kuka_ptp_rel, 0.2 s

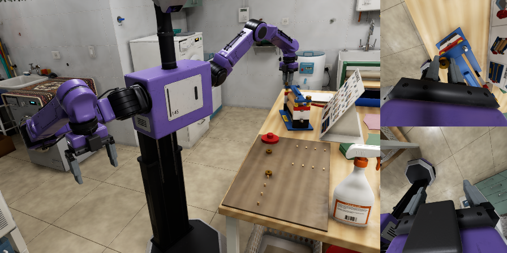R joints 114 118 96 132 -5 -163 90, 258 -461 269, 0 0 -100, 0 -100 0, 94. L joints 159 46 -77 69 34 -75 -163, 164 783 192, 0 0 -100, 99 -12 0, 24. Torso joints 803. Base. Camera 908 -674 661, -68 60 -42, 69 72 -9

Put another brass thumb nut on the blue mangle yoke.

R: PTP_REL {A1 0.08, A2 0.12, A3 -0.09, A4 -0.06, A5 -0.03, A6 -0.06, A7 -0.12}
L: PTP_REL {A1 0.07, A2 -0.19, A3 -0.09, A4 0.25, A5 0.00, A6 0.08, A7 -0.07}
L: GRIP(39.3)
